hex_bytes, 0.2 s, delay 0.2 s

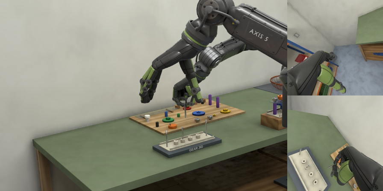R 123 533 1738, 0 100 0, -84 0 55, 0, tips 17 35 106, 19 52 108, 7 44 69, -10 41 61, -21 40 55. L 49 293 1041, 0 100 0, 94 0 -34, 96, tips 15 12 123, 21 -106 124, 4 -106 125, -13 -107 122, -28 -104 102. Base. Camera 1517, -2 26 96, 100 6 0

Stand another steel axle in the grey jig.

8197ED8968067F37EEFFF800800800800800800800800800800800800800800800800800800800800800000800800800800800800800800800800800800800800800800800800
